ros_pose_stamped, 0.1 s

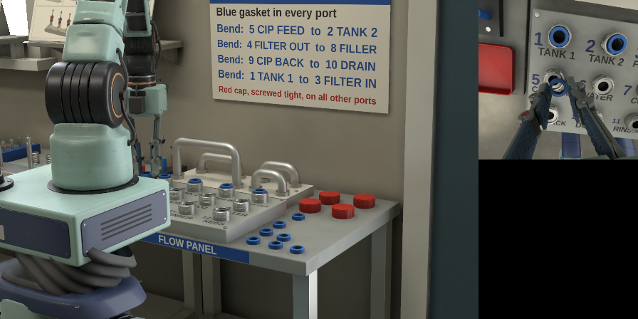R 440 238 94, -1 -1 -100, 38 -92 1, 26. Base. Camera -890 -911 527, 81 54 -24, 55 -83 -2
pose: {position: {x: 0.4399, y: 0.2384, z: 0.0935}, orientation: {x: 0.981, y: 0.195, z: -0.005, w: 0.005}}
gripper: {position: 0.0257}
base: {forward: 0.0000, left: 0.0000, turn_left: 0.000}

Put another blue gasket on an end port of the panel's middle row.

pose: {position: {x: 0.4394, y: 0.2454, z: 0.0815}, orientation: {x: 0.981, y: 0.195, z: -0.003, w: 0.001}}
gripper: {position: 0.0001}
